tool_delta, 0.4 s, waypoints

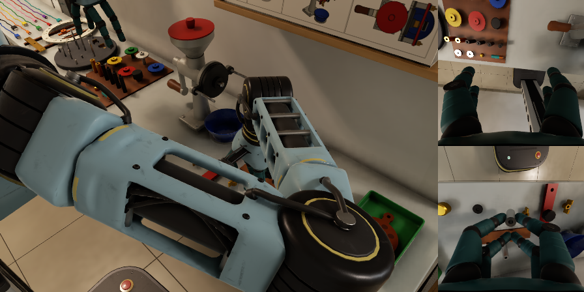R 18 539 471, -13 98 13, -68 -19 71, 11, tips 19 -14 130, 19 13 131, -19 6 130, -19 -6 130. L -334 373 831, 0 100 0, 76 0 -65, 112, tips 19 66 131, 19 -66 131, -19 -66 131, -19 66 131. Base. Camera 595, -6 69 72, 100 8 0

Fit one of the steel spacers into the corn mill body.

R475538471444500499489t500506498i500490496m500491496r500509496 L500500500500500500500 B500500500
